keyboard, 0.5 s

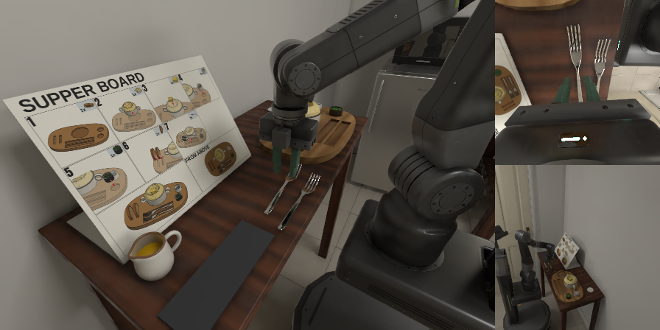R 79 308 460, 1 100 2, 87 1 -50, 27. Base. Camera 365, -1 54 84, 100 2 0

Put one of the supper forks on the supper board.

> a1 f10 s2 k1 x5
